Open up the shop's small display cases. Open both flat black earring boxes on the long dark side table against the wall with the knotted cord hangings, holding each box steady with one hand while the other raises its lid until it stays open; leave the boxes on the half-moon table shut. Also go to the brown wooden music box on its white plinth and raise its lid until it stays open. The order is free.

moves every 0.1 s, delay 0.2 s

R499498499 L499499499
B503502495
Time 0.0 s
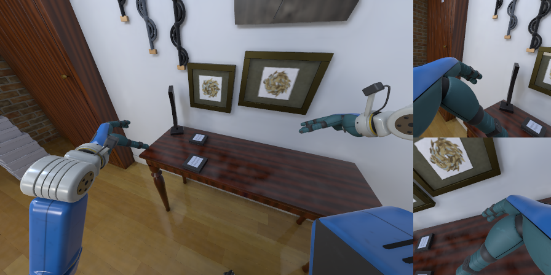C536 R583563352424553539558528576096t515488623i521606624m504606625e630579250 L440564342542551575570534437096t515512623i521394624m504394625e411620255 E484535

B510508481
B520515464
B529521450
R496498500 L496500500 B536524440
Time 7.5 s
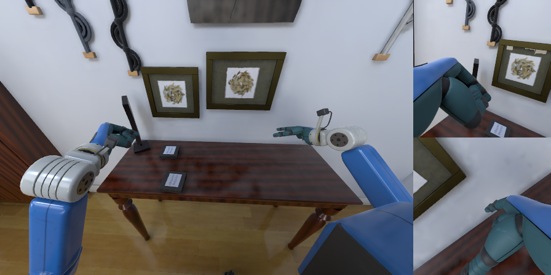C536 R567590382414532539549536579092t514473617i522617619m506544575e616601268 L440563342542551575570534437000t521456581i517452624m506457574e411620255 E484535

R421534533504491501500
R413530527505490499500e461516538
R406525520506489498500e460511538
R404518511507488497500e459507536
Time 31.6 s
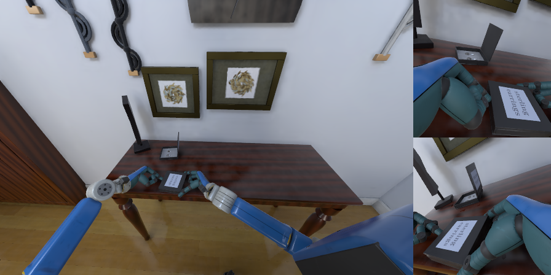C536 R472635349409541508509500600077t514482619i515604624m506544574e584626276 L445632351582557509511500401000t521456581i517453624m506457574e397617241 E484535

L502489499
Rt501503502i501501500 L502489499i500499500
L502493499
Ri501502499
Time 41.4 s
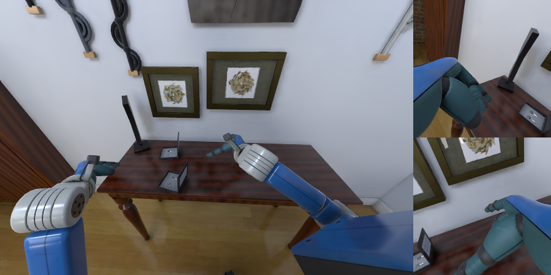C536 R512587356433557548558500582092t520473617i522617619m506544574e594609294 L422587330531557576593500463000t521456581i517453624m506457574e425632240 E484535

Re466529486
Re464526486
Re463523486 L500499499
Re461521486
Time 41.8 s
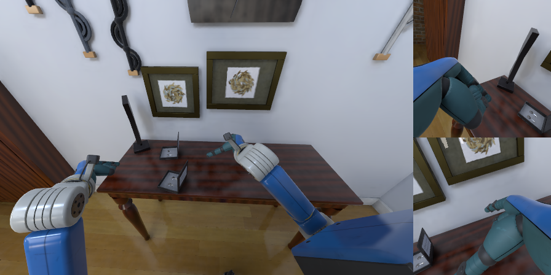C536 R512587356433557547558500582092t520473617i522617619m506544574e580622288 L422587330531557576593500463000t521456581i517453624m506457574e425631240 E484535

Re460518485
Re459515485
Re459512485
Re471507490
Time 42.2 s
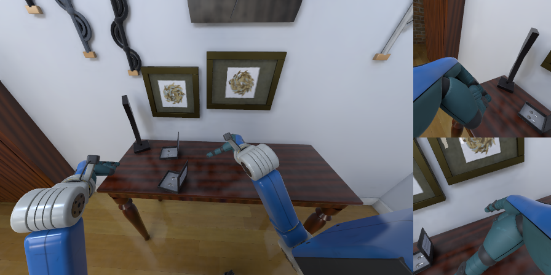C536 R512587356433557547558500582092t520473617i522617619m506544574e563630281 L422587330531557576593500463000t521456581i517453624m506457574e425631240 E484535

hold
hold
hold
E505500
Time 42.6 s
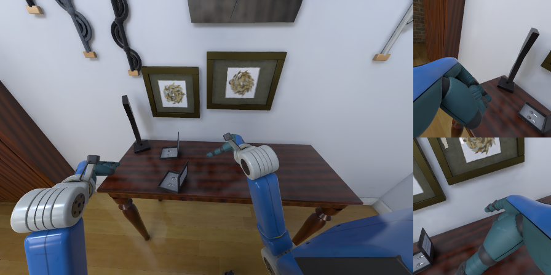C536 R512587356433557547558500582092t520473617i522617619m506544574e556632279 L422587330531557576593500463000t521456581i517453624m506457574e426631240 E484535

E521499
E546497
E576496
E604494
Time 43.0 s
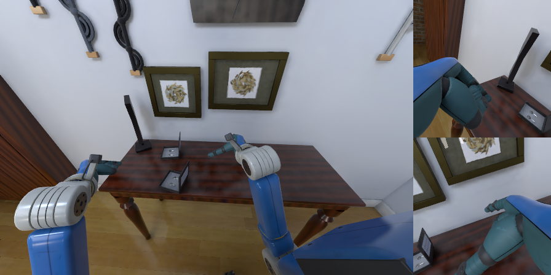C536 R517587355435557551561500579092t520473617i522617619m506544574e558632276 L427587333534557575591500459000t521456581i517453624m506457574e426632244 E487535

E630493
E649492
E661492
E666491
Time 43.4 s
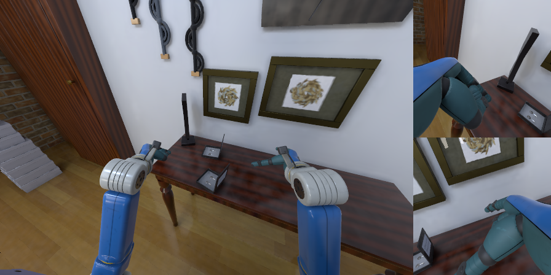C534 R581588328471557577593500536092t520473617i522617619m506544574e575632239 L492588356568557547557500418000t521456581i517453624m506457574e445632279 E518534

E663491
E653492
E635493
E611494
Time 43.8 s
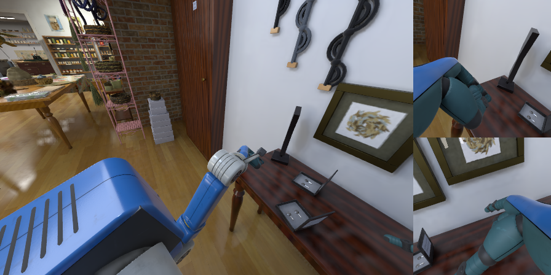C532 R627588251528557577594500466092t520473617i522617619m506544574e564633187 L578589330582557491489500401000t521456581i517453624m506457574e492633302 E558531

E583495
E551497
hold
hold
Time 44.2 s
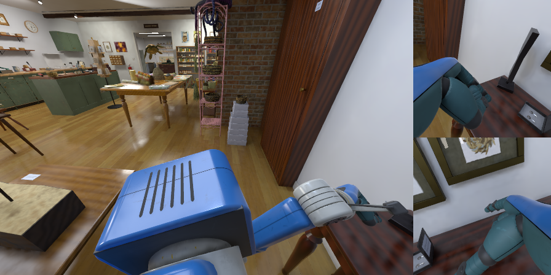C531 R627589200555557561574500433092t520473617i522617619m506544574e544634165 L611589292572557460452500412000t521456581i517453624m506457574e522634299 E581530

hold
hold
hold
hold
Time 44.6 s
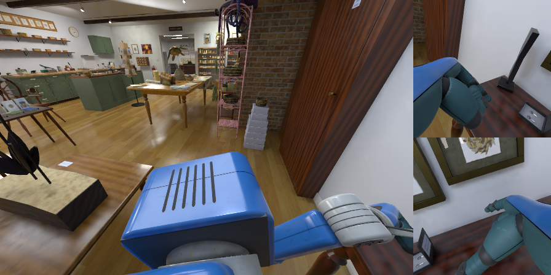C530 R625589193558557558570500429092t520473617i522617619m506544574e541634163 L614589286570557456447500415000t521456581i517453624m506457574e526634298 E584530

hold
B499501504
B498503512
B497505522
B495508532
B494510542
L499499502500500500500 B492512551
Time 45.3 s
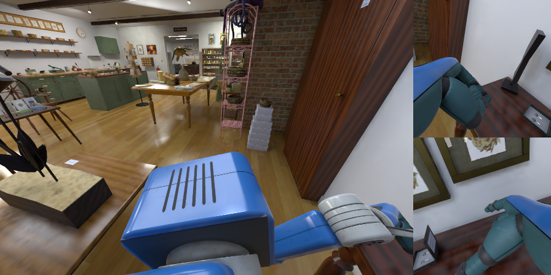C530 R625589193558557558570500429092t520473617i522617619m506544574e541634164 L614589286570557457447500415000t521456581i517453624m506457574e526634299 E584530

B491514558
B490516565
L498498501 B489517571
B488517575
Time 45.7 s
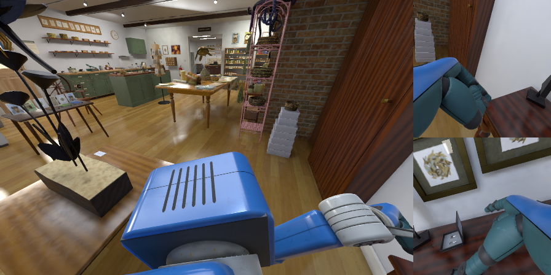C530 R625589193558557558570500429092t520473617i522617619m506544574e541634164 L615589286570557457447500415000t521456581i517453624m506457574e526634298 E584530

B487518577
B486519580
B487518579
B487518580
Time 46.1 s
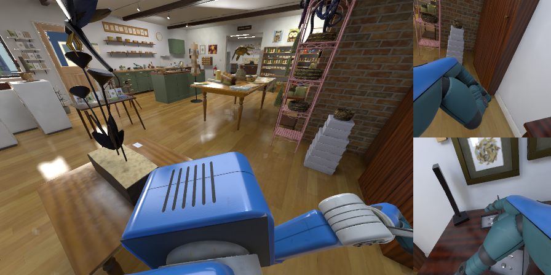C530 R625589193558557558570500429092t520473617i522617619m506544574e541634163 L614589286570557456447500415000t521456581i517453624m506457574e526634298 E584530

B488518577
B488517573
B489515567
B490514562
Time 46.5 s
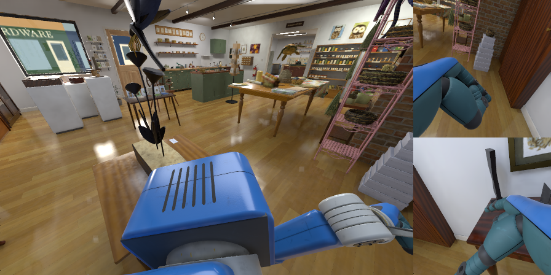C531 R625589193558557558570500429092t520473617i522617619m506544574e541634163 L614589286570557456447499415000t521456581i517453624m506457574e526634297 E584530

B492513555
B493512547
B494509537
B496506527
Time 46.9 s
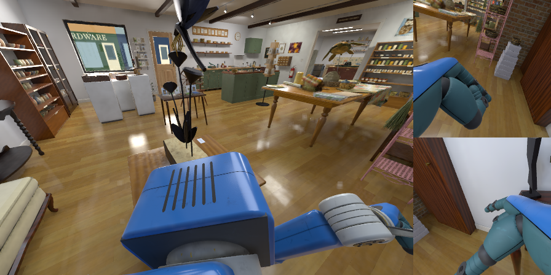C530 R625589193559557558570500429092t520473617i522617619m506544574e542634164 L615589286570557456447500415000t521456581i517453624m506457574e525634299 E584530

B498504518
hold
B502500502
B506500502
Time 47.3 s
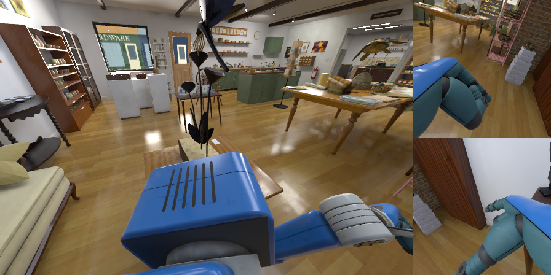C531 R625589193559557558570500429092t520473617i522617619m506544574e541634163 L615589285570557456447500415000t521456581i517453624m506457574e526634297 E584530

B510500505
B515500507
B521499509
B525499512
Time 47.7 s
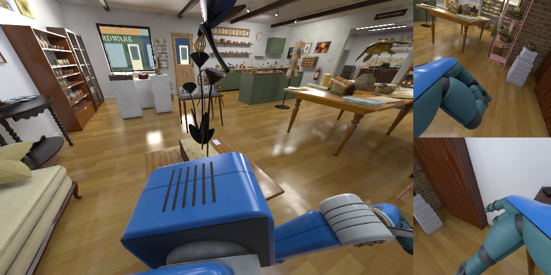C530 R625589193559557558570500429092t520473617i522617619m506544574e542634163 L615589286570557457447500415000t521456581i517453624m506457574e527634298 E584530

B529499514
B533500515
B538500517
B542499520
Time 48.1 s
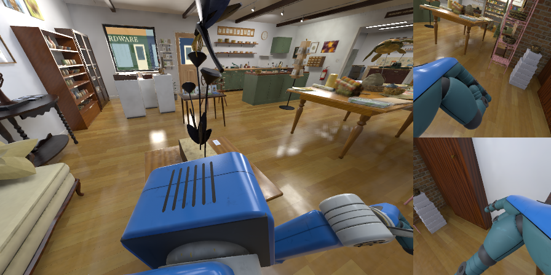C530 R625589193559557558570500429092t520473617i522617619m506544574e544634164 L615589286570557457447500415000t521456581i517453624m506457574e528634299 E584530

B546499522
B550499523
B552500524
B556500526
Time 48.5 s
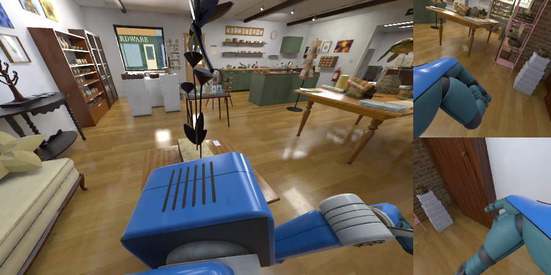C530 R625589193558557558570500429092t520473617i522617619m506544574e541634163 L615589286570557457447500415000t521456581i517453624m506457574e526634298 E584530

B559500528
B562499529
B564499530
B566499531
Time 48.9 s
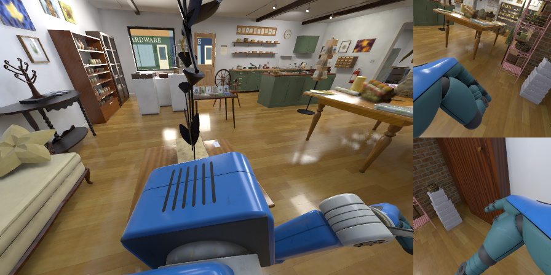C530 R625589193558557558570500429092t520473617i522617619m506544574e541634163 L615589286570557457447500415000t521456581i517453624m506457574e526634298 E584530

B569500532
B570500533
R500499501 B572500533
B573500534
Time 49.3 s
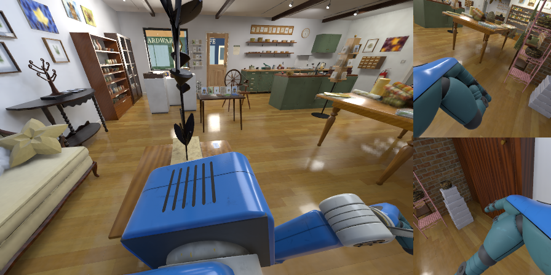C530 R625589193558557558570500429092t520473617i522617619m506544574e541634163 L614589286570557457447500415000t521456581i517453624m506457574e526634298 E584530

B573500534
B574500535
B574500535
B575500535
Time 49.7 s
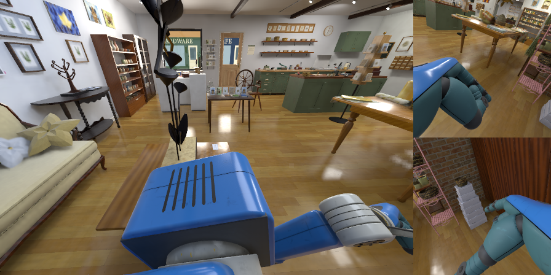C530 R625589193558557558570500429092t520473617i522617619m506544574e546634164 L614589286570557457447500415000t521456581i517453624m506457574e529634299 E584530

B575500535
B575500535
B573500534
B572500533
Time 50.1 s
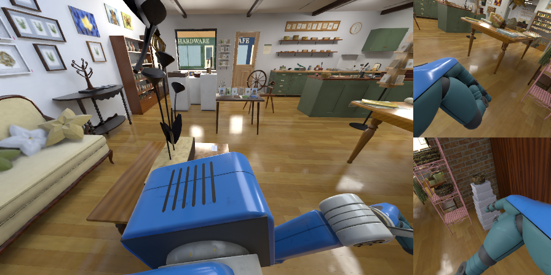C530 R625589193558557558570500429092t520473617i522617619m506544574e546634164 L614589286570557457447500415000t521456581i517453624m506457574e529634299 E584530

B570499533
B569499532
B567500531
B564500530
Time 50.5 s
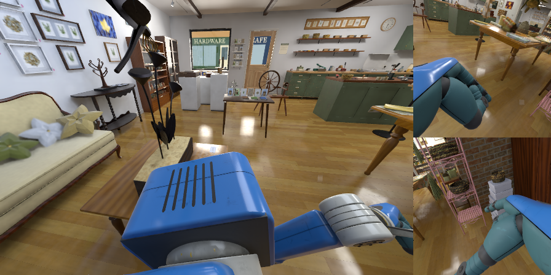C530 R625589193558557558570500429092t520473617i522617619m506544574e545634164 L614589286570557457447500415000t521456581i517453624m506457574e529634299 E584530

B562500529
B559500528
B556500527
B553499525
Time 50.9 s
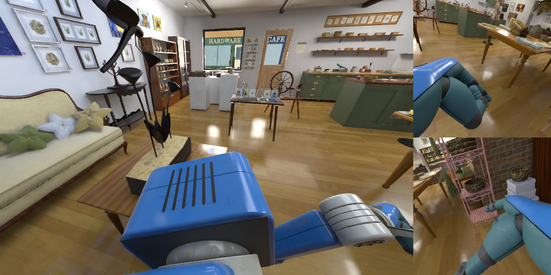C530 R625589193558557558570500429092t520473617i522617619m506544574e541634163 L614589286570557457447500415000t521456581i517453624m506457574e526634298 E584530

B549499523
B546499521
B542499519
B538499518
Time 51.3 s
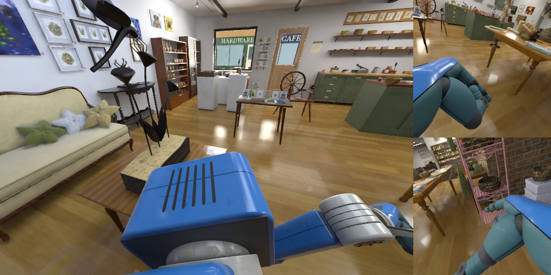C530 R625589193558557558570500429092t520473617i522617619m506544574e543634164 L614589286570557457447500415000t521456581i517453624m506457574e528634299 E584530

B533500516
B529500514
B525500511
B520499509
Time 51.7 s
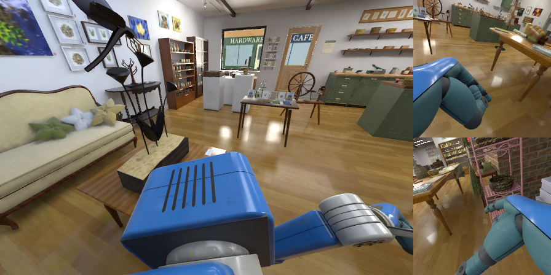C530 R625589193558557558570500429092t520473617i522617619m506544574e540634163 L614589286570557457447500415000t521456581i517453624m506457574e526634298 E584530

B515499507
B511499505
B506500503
B503500502
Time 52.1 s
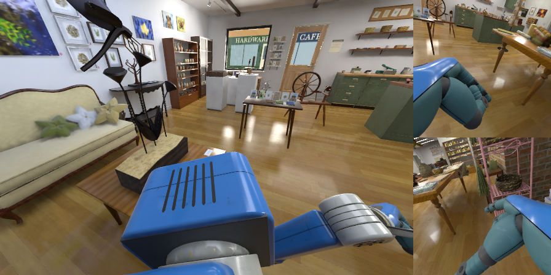C530 R625589193558557558570500429092t520473617i522617619m506544574e541634163 L614589286570557457447500415000t521456581i517453624m506457574e526634298 E584530

B504501502
B508502504
B514503506
B520504509
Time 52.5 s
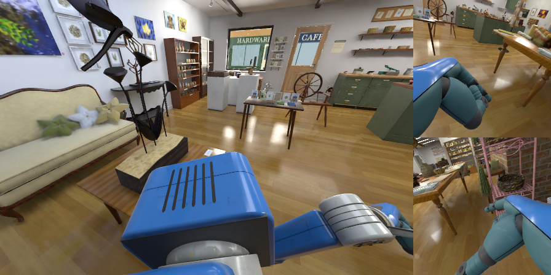C530 R625589193559557558570500429092t520473617i522617619m506544574e542634164 L615589286570557457447500415000t521456581i517453624m506457574e527634299 E584530

B525506512
B530507514
B535508516
B540509518
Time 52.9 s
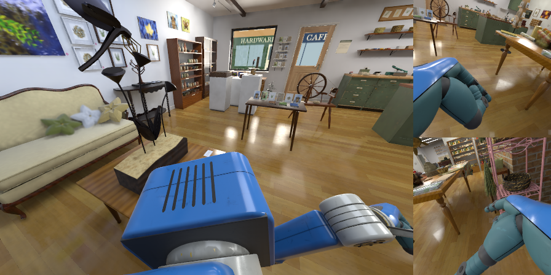C530 R625589193558557558570500429092t520473617i522617619m506544574e543634164 L615589286570557457447500415000t521456581i517453624m506457574e528634299 E584530

B544510520
B548510523
B552511525
B555513526
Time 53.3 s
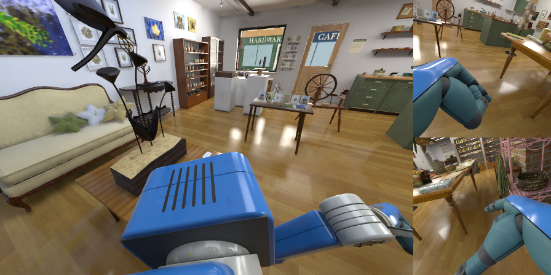C530 R625589193558557558570500429092t520473617i522617619m506544574e544634165 L615589286570557457447500415000t521456581i517453624m506457574e528634299 E584530

B558514527
B561514528
B565515530
B567515531
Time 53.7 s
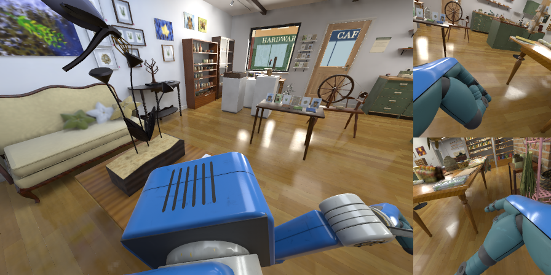C530 R625589193558557558570500429092t520473617i522617619m506544574e545634165 L615589286570557457447500415000t521456581i517453624m506457574e529634300 E584530

B569516532
B569516532
B572517534
B572517534
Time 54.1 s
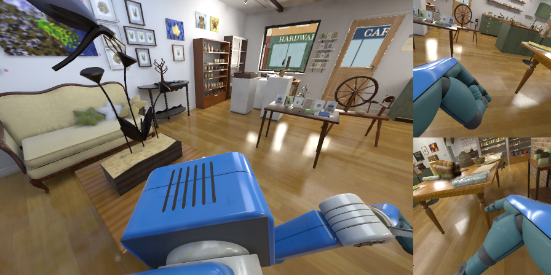C530 R625589193558557558570500429092t520473617i522617619m506544574e545634166 L614589286570557457447500415000t521456581i517453624m506457574e529634300 E584530

B572518534
B572518534
B572517534
B570516533
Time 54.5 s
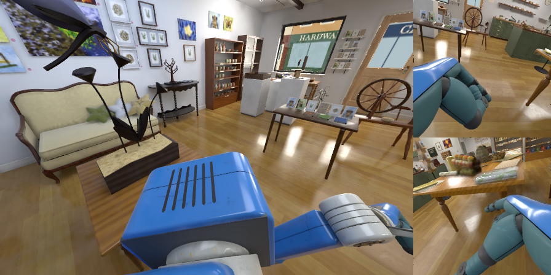C530 R625589193558557558570500429092t520473617i522617619m506544574e546634166 L615589286570557457447500415000t521456581i517453624m506457574e529634300 E584530

B570516532
B569516532
B566516531
B564515530
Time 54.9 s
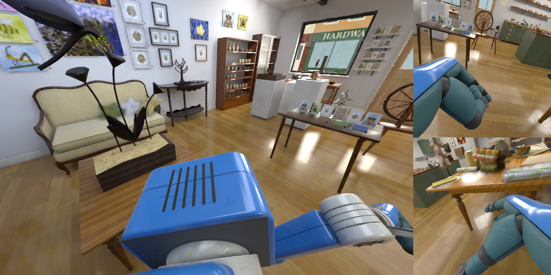C530 R625589193558557558570500429092t520473617i522617619m506544574e541634163 L614589286570557457447500415000t521456581i517453624m506457574e526634298 E584530

B561514529
B559513528
B555513525
B552512524
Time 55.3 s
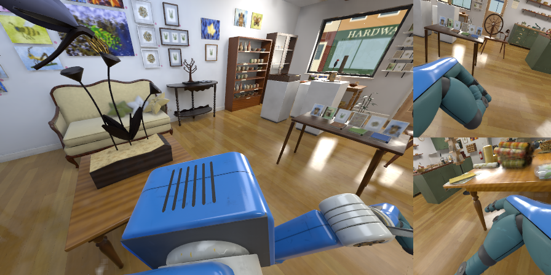C530 R625589193558557558570500429092t520473617i522617619m506544574e540634163 L614589286570557457447500415000t521456581i517453624m506457574e526634298 E584530

B546511522
B543510520
B539509518
B535507516
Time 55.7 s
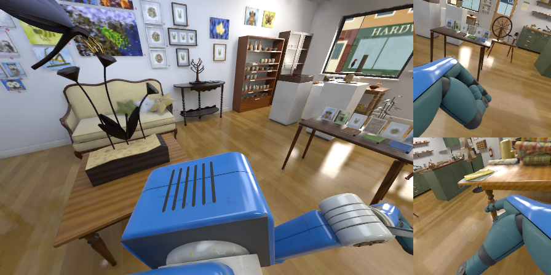C530 R625589193558557558570500429092t520473617i522617619m506544574e543634164 L614589286570557456447500415000t521456581i517453624m506457574e527634299 E584530

B529506514
B524505512
B519504509
B514503506
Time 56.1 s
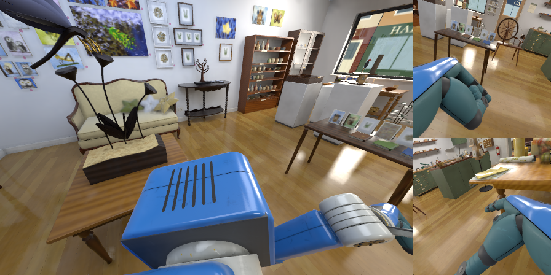C530 R625589193558557558570500429092t520473617i522617619m506544574e542634164 L614589286570557456447499415000t521456581i517453624m506457574e526634298 E584530

B509502504
hold
hold
hold
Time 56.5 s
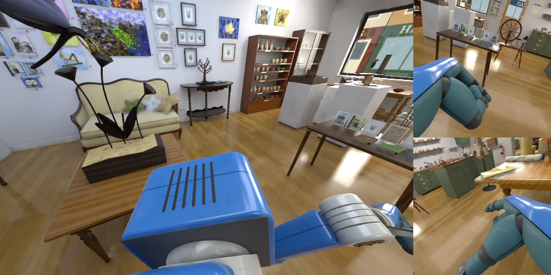C530 R625589193558557558570500429092t520473617i522617619m506544574e540634163 L614589286570557456447499415000t521456581i517453624m506457574e526634298 E584530

E491499
E468496
E435493
E404489
